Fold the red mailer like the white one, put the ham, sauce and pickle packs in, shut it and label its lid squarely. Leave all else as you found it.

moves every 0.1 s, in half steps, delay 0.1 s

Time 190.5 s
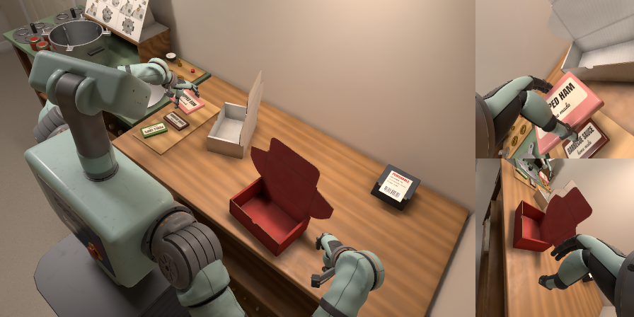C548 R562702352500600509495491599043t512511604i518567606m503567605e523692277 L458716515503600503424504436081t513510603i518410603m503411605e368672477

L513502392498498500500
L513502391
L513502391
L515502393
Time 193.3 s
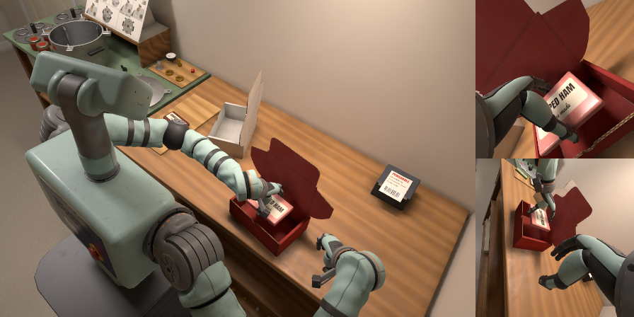C548 R562702352500600509495491599043t512511604i518567606m503567605e523692277 L533722406503600503427504432081t513511603i518411604m503411605e459682439

hold
hold
Lt498484503i501509502
L496494501
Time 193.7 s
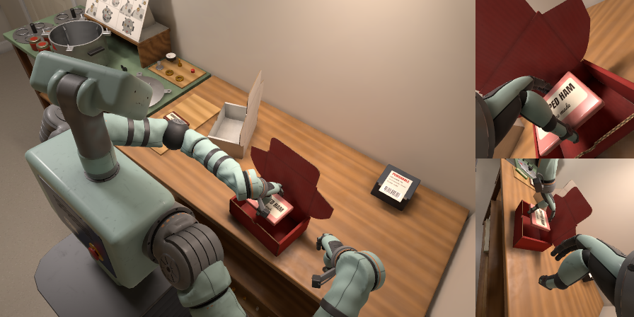C548 R562702352500600509495491599043t512511604i518567606m503567605e523692277 L533722406503600502427504432081t513511603i518411604m503411605e459682439

hold
hold
L498496500
L500508500t501484503e504494499
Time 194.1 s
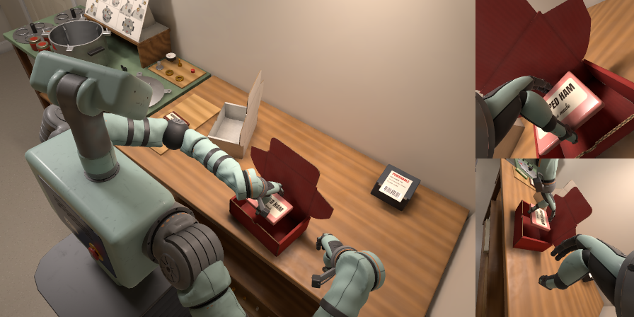C548 R562702352500600509495491599043t512511604i518567606m503567605e523692277 L533722406503600502427504432081t511511603i518411603m503411605e459682440

L501530504500500502500e506488503
L501550506497500504500e506486503
L499564504e507486497
L496566501e508488491
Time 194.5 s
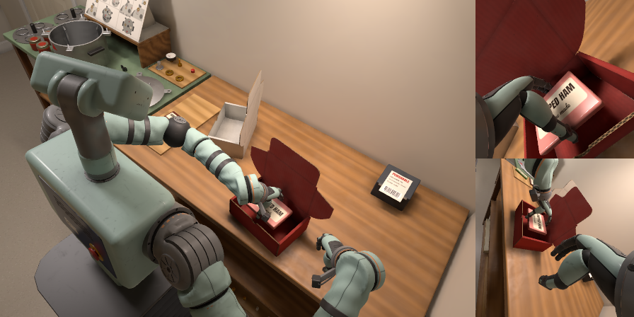C548 R562702352500600509495491599043t512511604i518567606m503567605e523692277 L534731407501600501427502431081t512510603i518411603m503411605e460680440

L496560499e505500487
L496548499e501512486
L496534499t501485503i499510503m499508501
L498518500
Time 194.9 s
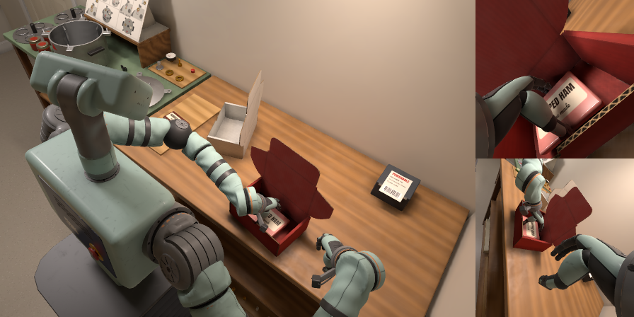C548 R562702352500600509495491599043t512511604i518567606m503567605e523692277 L534744407501600501427502431081t512510603i518411603m503411605e461680438

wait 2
L496498499t501489503i500507502m500506501
Lt500496501i500502501m500502500
Lt499500500i500499500m500499500
Lt500501500i500499499m500498499
Lt500501500i500499499m500498499
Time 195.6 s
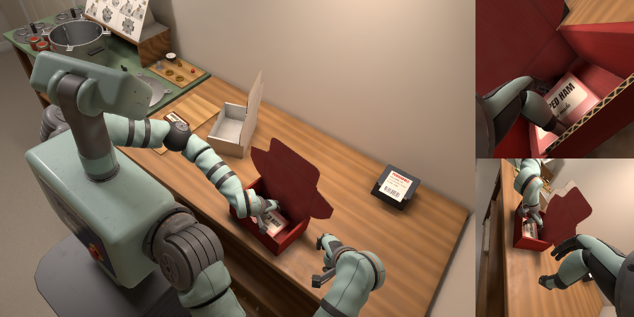C548 R562702352500600509495491599043t512511604i518567606m503567605e523692277 L534746407501600501427502432081t513512603i518408603m503410605e461682437

Lt500502500i500498499m500498499
Lt500504498i500494496m500495497
Lt500507496i500493496
Lt500504497i500496497
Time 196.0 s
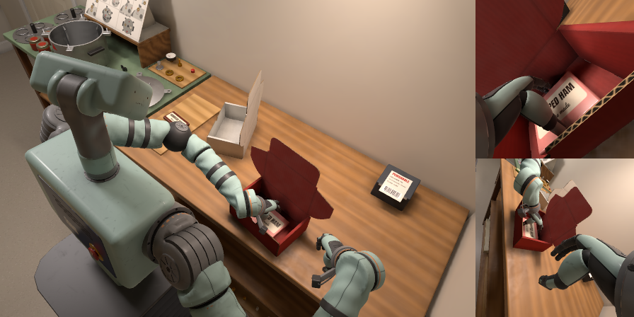C548 R562702352500600509495491599043t512511604i518567606m503567605e523692277 L534746407501600501427502432081t513514602i518406601m503407604e461682437

Lt500501499i500499500m501499500
Lt500498501i500503502
hold
hold
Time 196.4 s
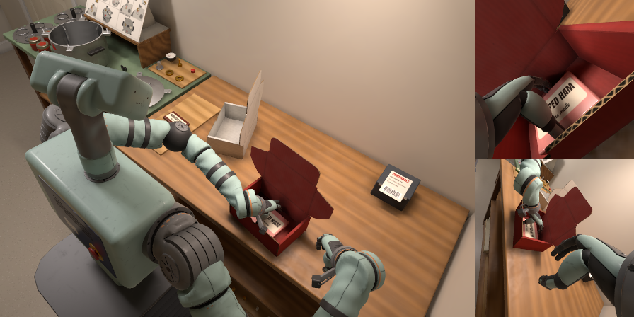C548 R562702352500600509495491599043t512511604i518567606m503567605e523692277 L534746407501600501427502432081t513517600i518403600m504404602e461682437

hold
L498494502
L498482502
L498466500
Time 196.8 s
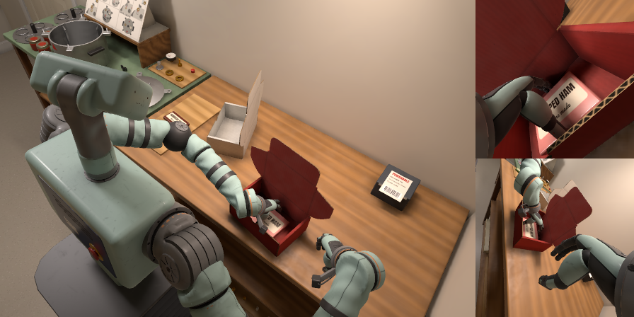C548 R562702352500600509495491599043t512511604i518567606m503567605e523692277 L534745407501600501427502432081t513516600i518405601m504404602e461681437

L498442500e508468514
L496422501e514440521
L489410506e506444530
L477408516e494460540
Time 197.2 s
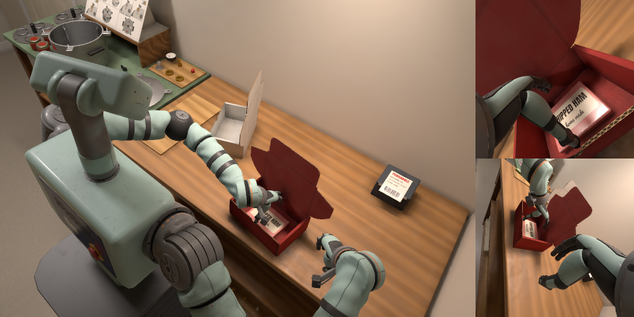C548 R562702352500600509495491599043t512511604i518567606m503567605e523692277 L534732407502600501427502432081t513516600i518405601m504404602e462674441

L450436539
L425470561
L413486569
L411492570
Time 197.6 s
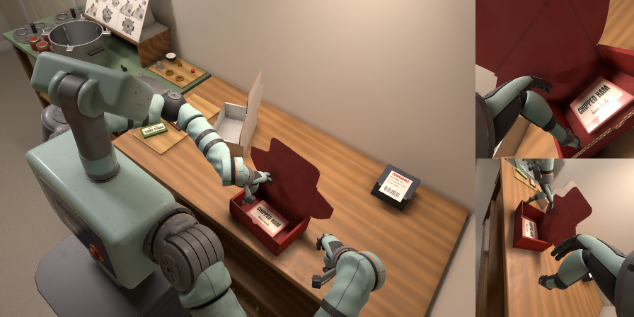C548 R562702352500600509495491599043t512511604i518567606m503567605e523693277 L522720417502600501427502432081t513516600i518405601m504404602e456668454

L411494568
L410496566
L410496564
L410496566502498502500
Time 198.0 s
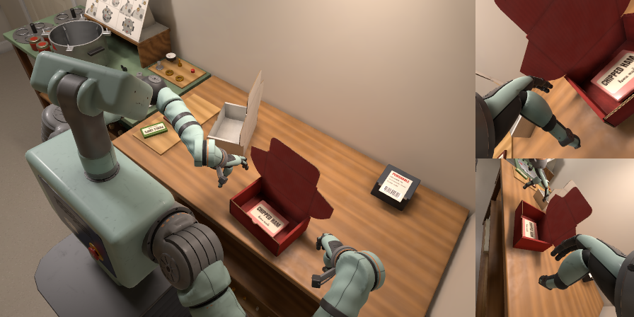C548 R562702352500600509495491599043t512511604i518567606m503567605e523693277 L502719431502600501427502432081t513516600i518405601m504404602e439666471

L409496568
L411498570500498502500
L418498578
L425498583e383472524
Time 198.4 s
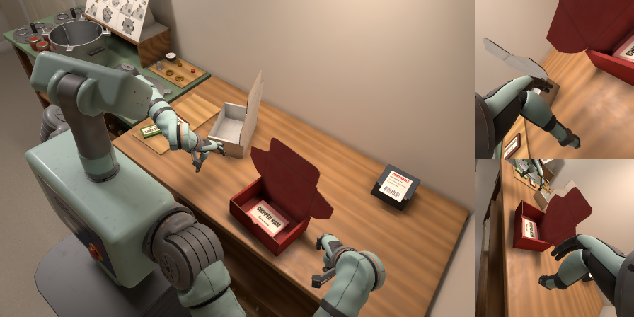C548 R562702352500600509495491599043t512511604i518567606m503567605e523693277 L481719449502600501428502431081t513516600i518405601m504404602e410663484

L432498589e386466512
L439496592500498500500e390470501
L445496593e397466494
L449498596
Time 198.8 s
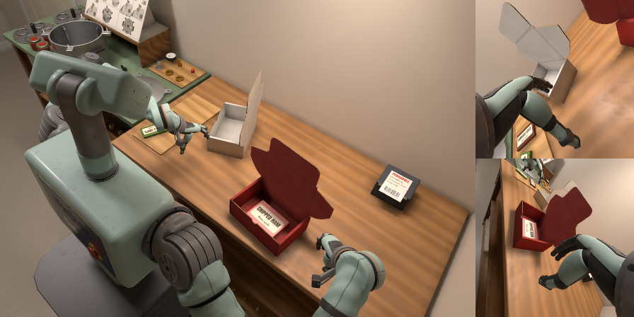C548 R562702352500600509495491599043t512511604i518567606m503567605e523693277 L467718469502600501428502431081t513516600i518405601m504404602e385655485

L452496599
L454496599
L456496599502498500500
L458496600
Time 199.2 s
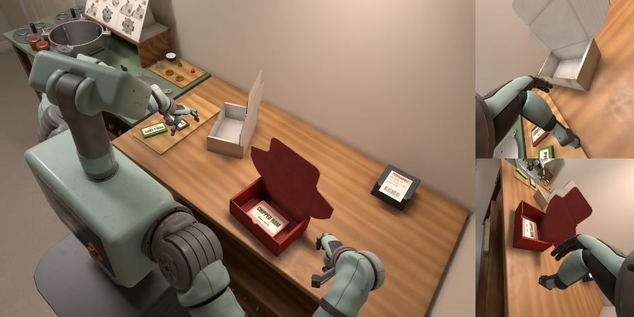C548 R562702352500600509495491599043t512511604i518567606m503567605e523693277 L458718489502600501428502430081t513516600i518405601m504404602e372650482

L458498598
L456502597
L460518592500498500500
L468536581
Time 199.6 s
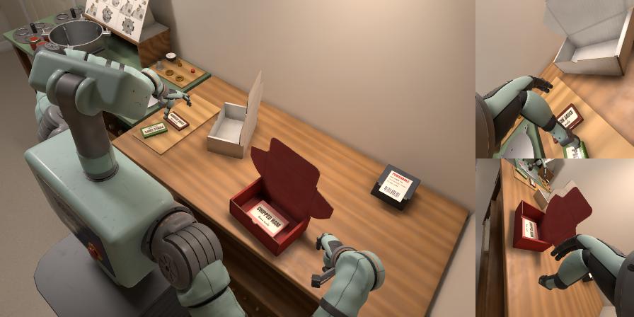C548 R562702352500600509495491599043t512511604i518567606m503567605e523693277 L448720514501600501429501430081t513516600i518405601m504404602e365647479

L475546564e513520507
L483546544e517516507
L492526521e509510504
hold
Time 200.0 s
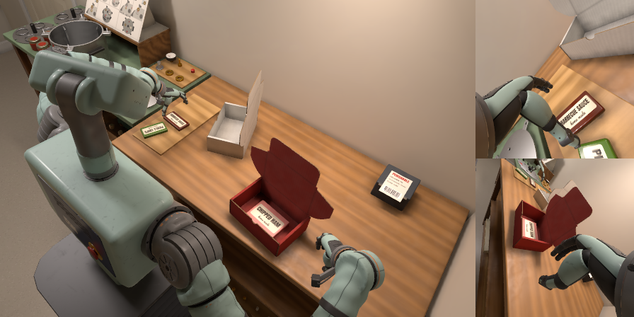C548 R562702352500600509495491600043t512511604i518567606m503567605e523692277 L444730524502600501429501429081t513516600i518405601m504404602e368650480

hold
hold
hold
hold
hold
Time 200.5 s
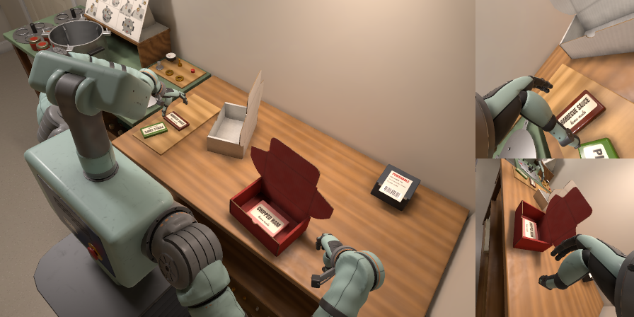C548 R562702352500600509495491599043t512511604i518567606m503567605e523692277 L444730524501600501429502429081t513516600i518405601m504404602e368651480

L500498498
hold
hold
L499506496t500496502i500503502m500504502
L499514496t500494503i500505503m500506503
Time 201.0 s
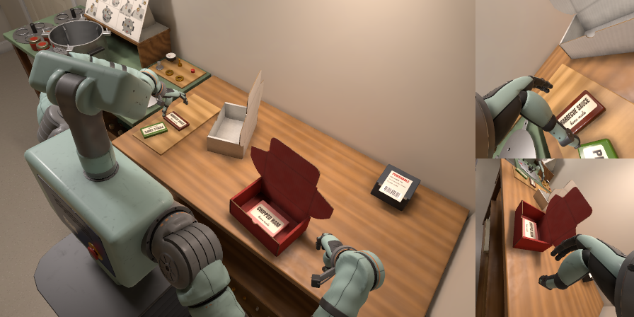C548 R562702352500600509495491599043t512511604i518567606m503567605e523692277 L445730524501600501429502429081t513516600i518405601m504404602e368651480

L498522498i500506503
L498530498t500494502i500506503m500505501
L498534498t500495502i500505502m500505501
L501534496
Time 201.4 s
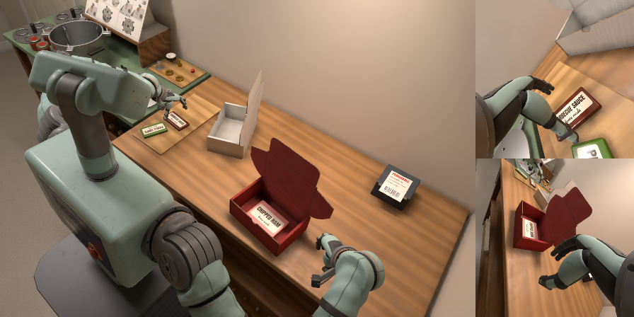C548 R562702352500600509495491599043t512511604i518567606m503567605e523692277 L445735524501600501429501429081t513511603i518410604m504410605e369654481

L498532498i500503501m500505500
L498528498t500496501i500505501m500504500
L498518500t500495500i500505500m500504500
L498510500t500495500i500504500m500505500
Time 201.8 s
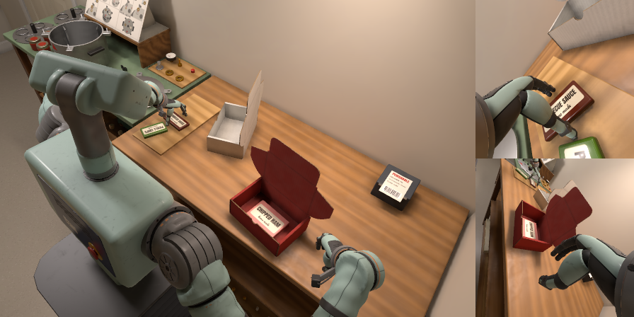C548 R562702352500600509495491599043t512511604i518567606m503567605e523692277 L445744523501600501429502429076t513505605i518417606m504417605e371660481

L498504498500502500500i500503500m500505500
Lt500496500i500504500m500505500
Lt500495500m500505500
L500498500t500495500i500503500m500505500
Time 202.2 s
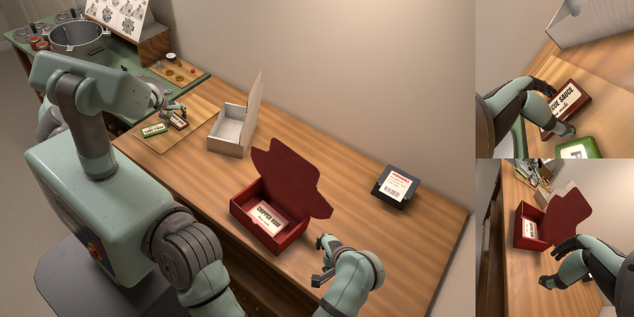C548 R562702352500600509495491599043t512511604i518567606m503567605e523692277 L445744523501600501429502430067t513501605i518422606m504421605e371660481

Lt500495500i500503500m500505500
Lt500495500i500503500m500505500
Lt500494500i500503500m500505500
Li500503500m500505500
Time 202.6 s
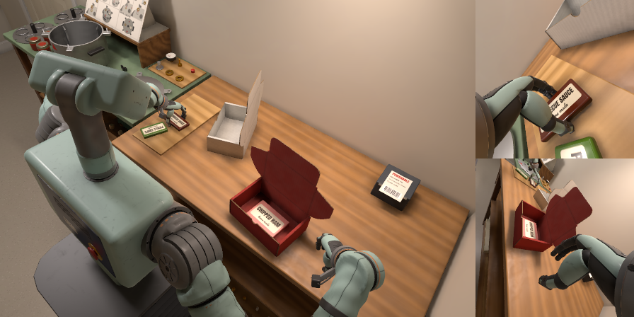C548 R562702352500600509495491599043t512511604i518567606m503567605e523693277 L445744523501600501429501430059t513498604i517425606m504427605e372660481

Lt500494500i500503500m500505500
Lt500499500i500504500m499500500
Lm500499500
Lt500496500i500500499m500501500
Lt500490500i500503500m500503500
